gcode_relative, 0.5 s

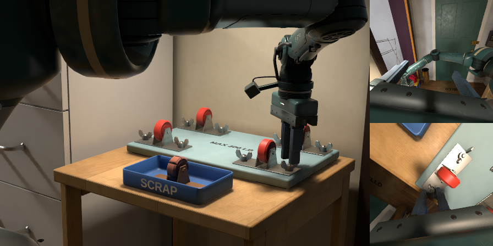R 540 -391 59, 0 1 -100, 86 52 0, 24. L 400 -85 470, -26 -96 -7, -93 27 -26, 110. Base. Camera -588 -463 398, 94 24 -24, 25 -97 1

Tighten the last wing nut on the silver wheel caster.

T1 G91 G1 X0.8 Y-0.3 Z-15.2 A0.2 B0.2 C5.1 S0.0
